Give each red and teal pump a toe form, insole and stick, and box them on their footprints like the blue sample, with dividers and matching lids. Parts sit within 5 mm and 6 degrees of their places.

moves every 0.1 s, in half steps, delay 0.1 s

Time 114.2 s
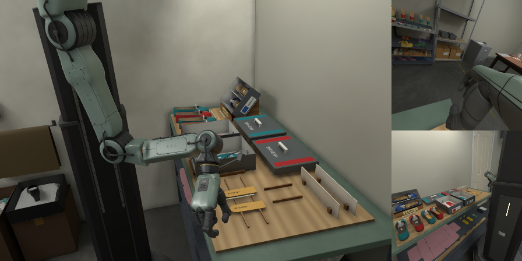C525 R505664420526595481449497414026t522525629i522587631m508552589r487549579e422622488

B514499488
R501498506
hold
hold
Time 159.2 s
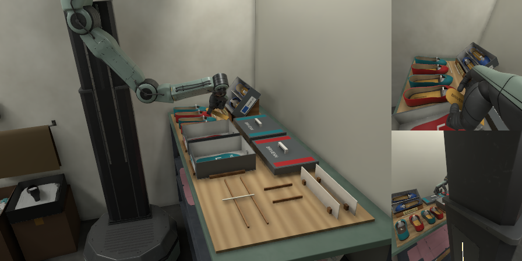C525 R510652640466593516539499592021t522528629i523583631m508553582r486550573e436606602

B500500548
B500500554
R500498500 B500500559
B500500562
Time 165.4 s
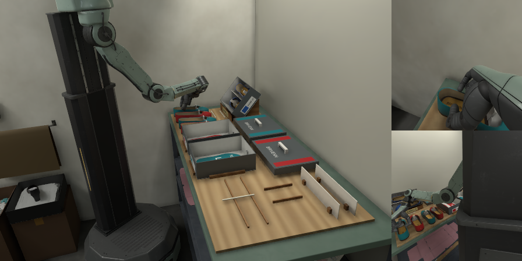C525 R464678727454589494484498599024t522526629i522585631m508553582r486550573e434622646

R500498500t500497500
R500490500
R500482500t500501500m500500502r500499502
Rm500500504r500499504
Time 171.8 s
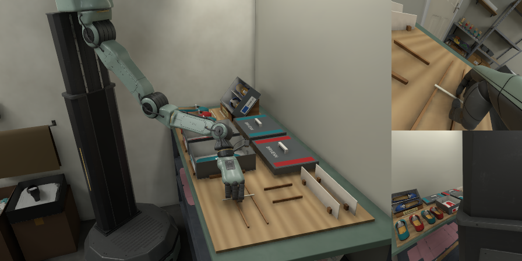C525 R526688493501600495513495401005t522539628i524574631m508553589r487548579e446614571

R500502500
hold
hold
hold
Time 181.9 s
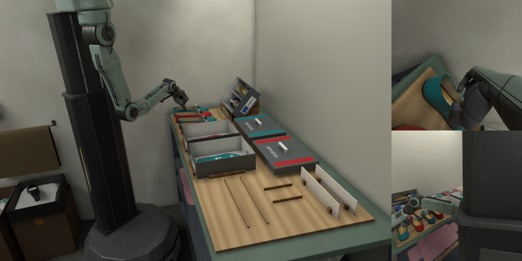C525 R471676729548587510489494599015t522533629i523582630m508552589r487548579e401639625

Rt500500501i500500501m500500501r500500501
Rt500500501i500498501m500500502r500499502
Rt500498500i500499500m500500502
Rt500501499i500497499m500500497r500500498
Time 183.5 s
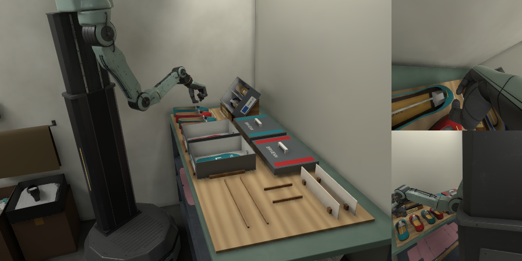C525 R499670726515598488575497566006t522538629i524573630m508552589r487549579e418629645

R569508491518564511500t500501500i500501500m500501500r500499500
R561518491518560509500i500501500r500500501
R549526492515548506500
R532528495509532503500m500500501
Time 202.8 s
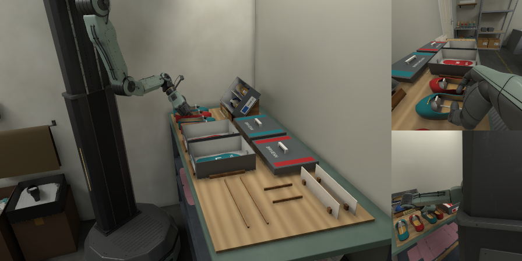C525 R482668678557582511507508401019t522530636i523585640m507552600r487548580e401606630

Rt499471504i505523501m502558529
Rt497485499i504508500m501539507
Rt497493498i503505499m500517500
hold
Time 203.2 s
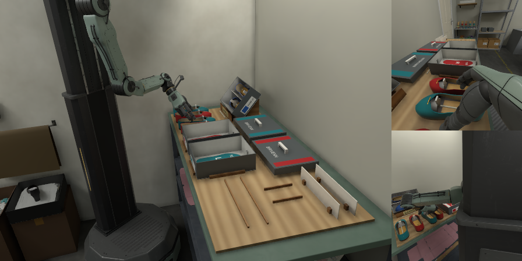C525 R482668678557582511507508401111t521490648i529623650m508618650r487548580e401606630

hold
Rt500499500m500501500
hold
R506494497500498500500t500510502i500494501m500496500
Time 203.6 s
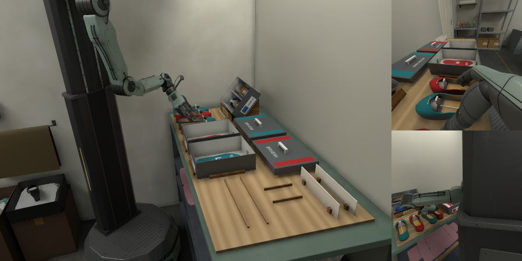C525 R482668678557582511507508401115t519487647i531625649m508626650r487548580e401606630

R513486494498494502500t500513502i500490501m500492500
R525478490499488504500t500514501i500489500m500490500
R536472484499482506500t500511500i500490500m500490500
R547468479497476509500t500509500i500490500m500490500
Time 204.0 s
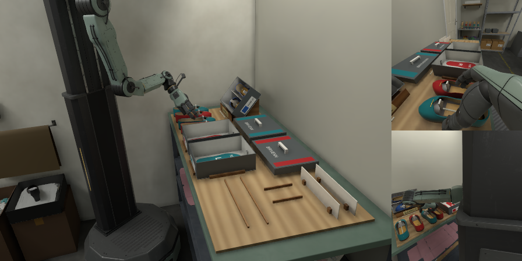C525 R486665677554583514514508401094t520501649i531613650m508616650r487548580e401606628

R557464475495470509500t500509500i500490500m500489500
R565462474493466509500t500510500i500490500m500489500
R570462471493464509500t500510500i500490500m500489500
R574462470493464509500t500509500i500490500m500490500
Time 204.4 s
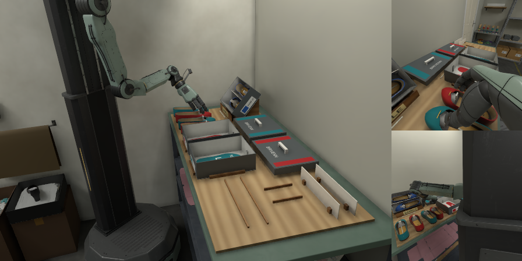C525 R500656671541588523539506408065t519515649i530598650m508600650r487548580e402607622

R574464470491464509500t500508500i500489500m501490500
R574464470489462510500t500508500i500489500m501489500
R574464470489462508500t500509500i500489500m500489500
R575462472491462505500t500510500i500495500m500489500
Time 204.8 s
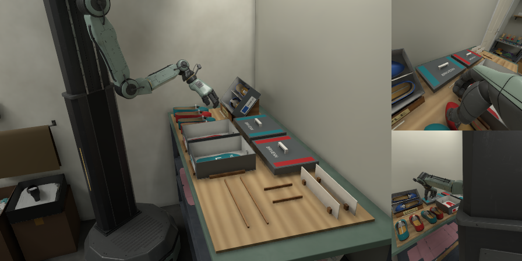C525 R514649665528592526560504420044t519524649i531586650m509588650r487548580e406607622

R575464472489462506500t500504500i500495500m500495500
R575464472489464506500t500504500m500496500
R573464475489464506500t500503499r500500499
R573462475486462504500t500505498i500498499m500497499r500500497
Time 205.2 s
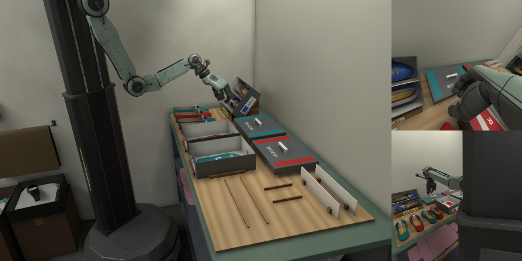C525 R532641658514596524582502443028t520532649i531579650m508580650r487549580e419603623

R573464473486462502500t500502500i500499500m500499500r500500499
R573464473488464502500r500500501
R573462473486464502500
R571462475486462500500
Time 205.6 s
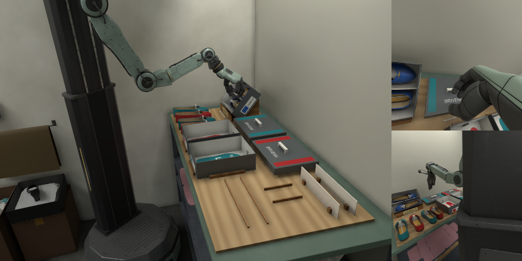C525 R545634653506598518594500465026t520534649i531578650m508579650r487548579e430599623

R571464475488462498500
R569466473488464498500
R567468474488464498500
R563472476487466496500
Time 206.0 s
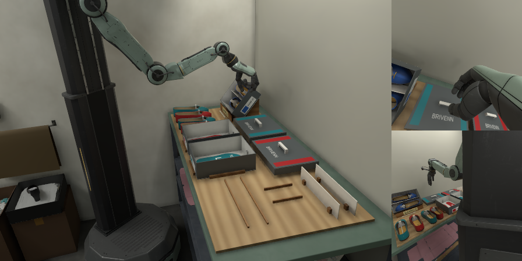C525 R561626646502600509600498494026t519534649i531578650m508579650r487549580e445591621

R557478479489470496500
R546484483491476497500
R530488487493484497500
R517494493497490496500
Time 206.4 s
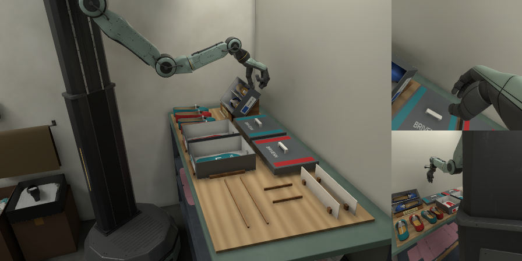C525 R573622641503600501599497516026t519534649i531578650m508579650r487549580e458581619

hold
hold
hold
R500500500
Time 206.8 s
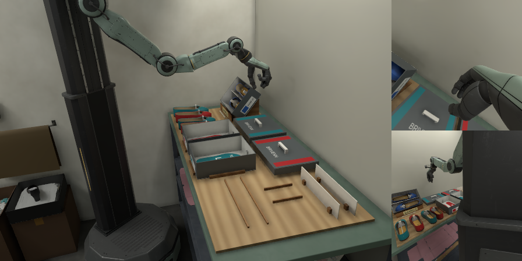C525 R574621641504600501598496518026t519534649i530578650m508579650r487549580e459581619

R500502500
R500510500e500510500
R500522500e502522500
R500534500e500534500
R500542500e500540500
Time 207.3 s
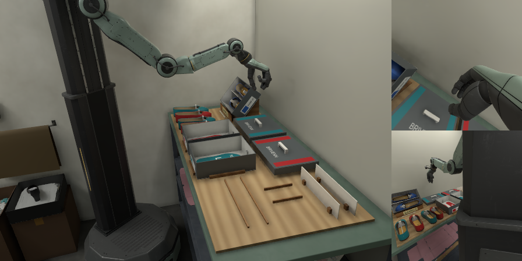C525 R574625641504600501598496518026t519534649i530578650m508579650r487549580e459585619

R500552500e498542500
R500546500e500540500
R500540500e500540500
R500538500e500540500
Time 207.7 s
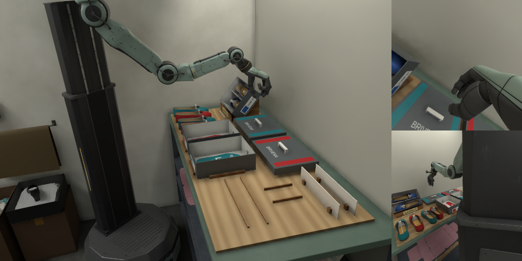C525 R574635641504600501598496518026t519534649i531578650m508579650r487549580e459594619

R498540500e500540500
R500538500e500540500
R500538500e500540500
R500536498e500540500
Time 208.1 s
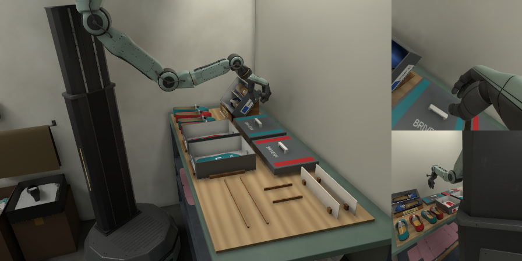C525 R574643641504600501598496518026t519534649i530578650m508579650r487549580e459600619

R500538498e500540500
R500540500e500540500
R500540500e500540500
R500540500e500540500
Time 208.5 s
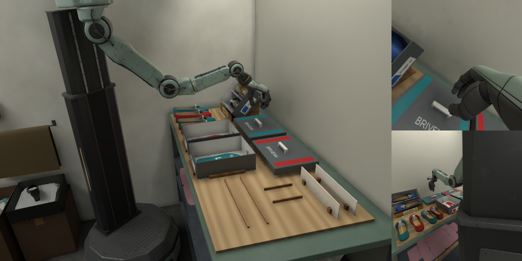C525 R574653641504600501598496518026t520534649i531578650m508579650r487549580e459612619

R500540500e500540500
R498538500e500540500
R498538500e500540500
R500536500e500538500
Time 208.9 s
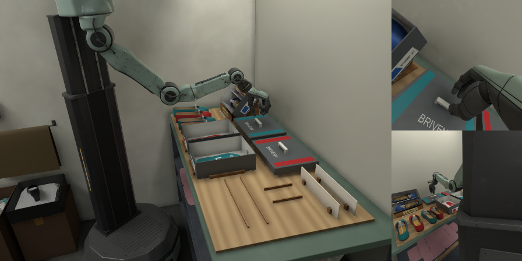C525 R574662641504600501598496518026t519534649i530578650m508579650r487549580e459620619

R500530500e502536500
R500518500e502528500
Re502514500
hold
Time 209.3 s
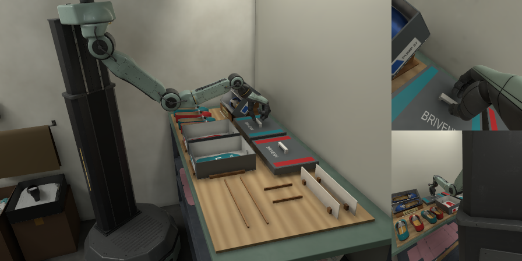C525 R574667641504600501598496518026t519534649i530578650m508579650r487549580e459626619

hold
hold
R500502500
R500512498
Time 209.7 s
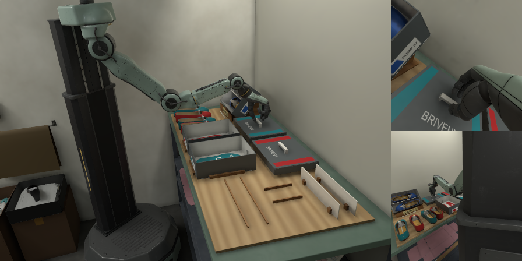C525 R574667641504600501598496518026t519534649i530578650m508579650r487549580e459626619

R500520498
R500522498
R498518500
R498510500
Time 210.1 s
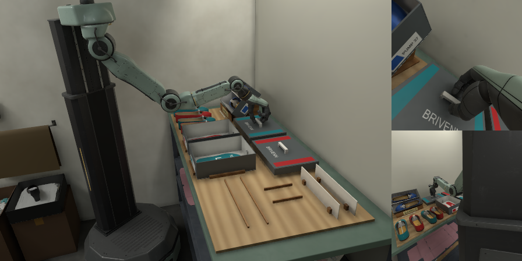C525 R574671641504600501598496518026t519534649i530578650m508579650r487549580e459627618

hold
hold
R500500500498498500500t500504500i500496500m500496500
Rt500506500i500494500m500495500
R500500500500500500500i500494500m500495500
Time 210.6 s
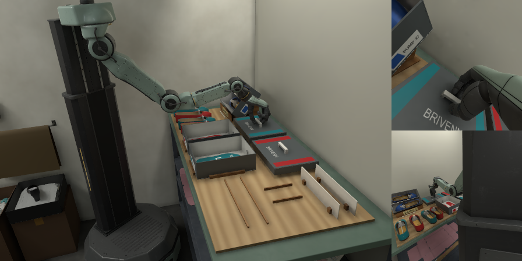C525 R574672641504600500598496519021t520536649i531576650m508576650r487549580e458627619

Rt500505500i500494500m500495500
Rt500505500i500494500m500495500
Rt500501500i500499500m500495500
Rt500504499i500497499m500498499
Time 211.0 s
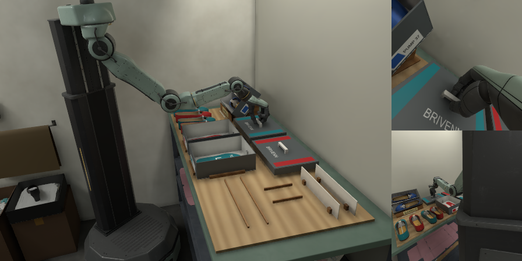C525 R574672641504600501598496518011t520540650i531570651m508571650r487549580e458627619

Rt501512496i499494498m499496498r500500498
Rt502519493i498491496m499493496r500500496
Rt502521493i498489496m499492496
Rm500491496r500500496
Rr500500497
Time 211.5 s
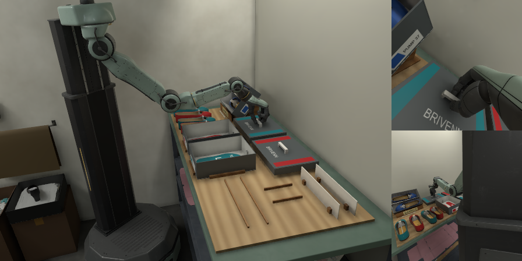C525 R574672641504600501598496518009t519542649i531570650m508570650r487549576e458627619

Rr500500497
Rr500501497
hold
R500490500r500501497
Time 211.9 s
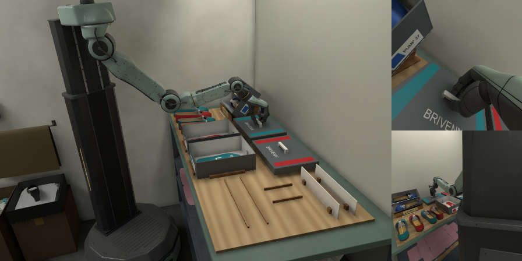C525 R574672641504600501598496518009t520542649i531569650m509570650r487549572e458627619

R500472500
R499450494r500501497
R496428484
R488424459
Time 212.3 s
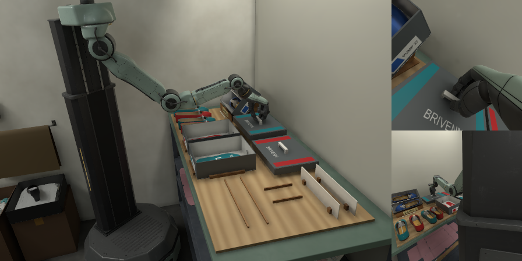C525 R574666641504600501598496518009t520542649i531569650m509570650r487550569e459626618

R479434426
R472448397
R467458378
R464472368
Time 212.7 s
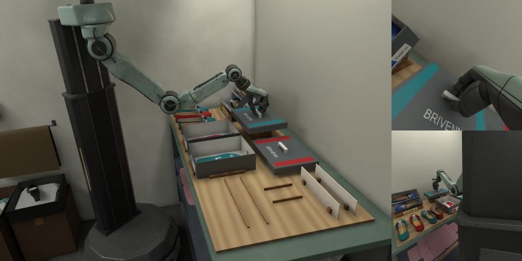C525 R570651626505600501598495518009t520542649i531569650m509570650r487551568e458627612

R463486364
R463496364
R461500362
R463500364
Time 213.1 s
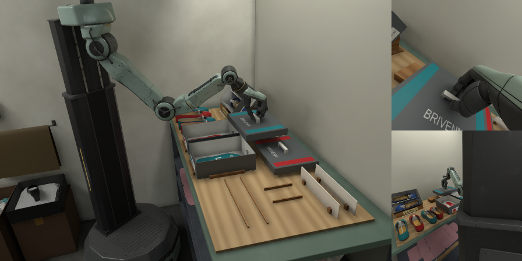C525 R561648594504600501598495518009t520542649i531569650m509570650r487551568e453631595

R463500364
R463500366
R463500366
R463498366
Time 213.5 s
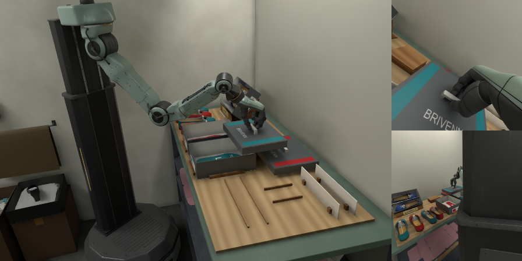C525 R553648567504600501598496519009t520542649i531569650m509570650r487551568e450630585

R461498366
R461500366
R464500368
R464500368
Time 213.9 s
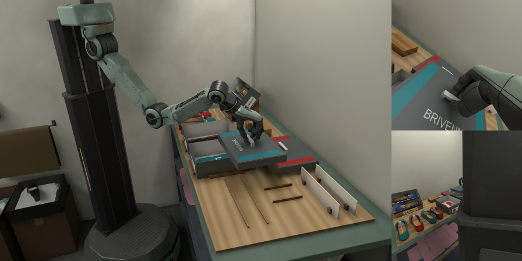C525 R545648538504600501598496519009t520542649i531569650m509570650r487551568e448626570

R464502368
R467516380
R472538399
R478560420
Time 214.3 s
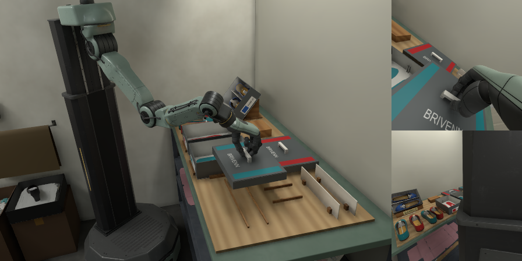C525 R536650507504600501598496519009t520542649i531569650m509570650r487551568e445616552

R482578436
R486578451
R493560467
R495538483
